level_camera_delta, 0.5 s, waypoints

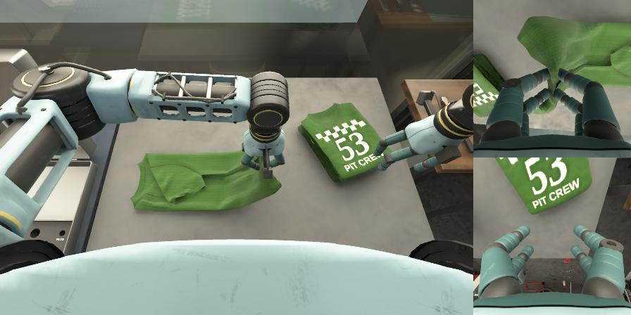R 362 458 217, -1 100 0, 100 1 0, 64, tips 18 -40 131, 19 39 131, -19 39 131, -19 -40 131. L 62 505 237, 6 100 1, -100 6 -1, 3, tips 19 11 129, 19 -8 128, -19 -9 129, -19 9 129. Base. Head 0 64. Camera 658, 0 90 43, 100 0 0

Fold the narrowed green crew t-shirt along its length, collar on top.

R500500500500500500501t500500500i500501500m500501500r500499500 L449471500499500492497t500474484i500536471m500539469r500462470 B500500500
